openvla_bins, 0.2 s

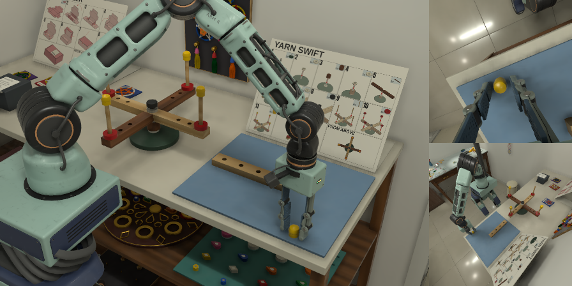R 187 193 1178, 1 85 53, -75 -35 56, 39. Base. Camera 1610, 0 -84 -54

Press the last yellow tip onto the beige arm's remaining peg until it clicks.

128 128 128 128 128 128 27 128 128 128
